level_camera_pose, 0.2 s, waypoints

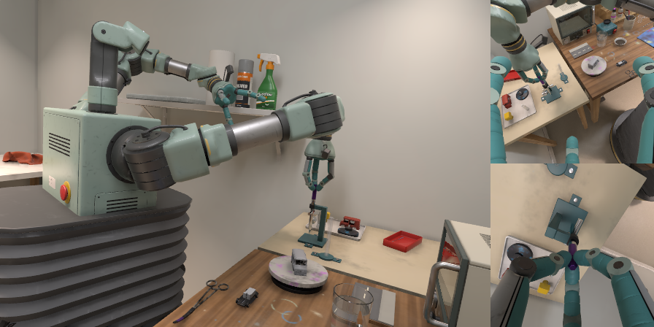R 242 191 985, 0 100 0, -84 0 54, 4, tips 0 -10 146, 9 5 146, -9 5 146. L -14 -23 1042, 59 49 -64, -58 -29 -76, 142, tips 0 82 147, 71 -41 147, -71 -41 147. Base. Camera 370, 1 14 99, 100 -9 0
R561548496500600500416500554004t500500500i500500500m500500500 L496494510559549436442471424142t500500500i500500500m500500500 B500500500

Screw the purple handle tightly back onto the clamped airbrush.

R561548496500600500464500593008t500517489i478488484m522487483 L497494510559549436442471424142 B500499500
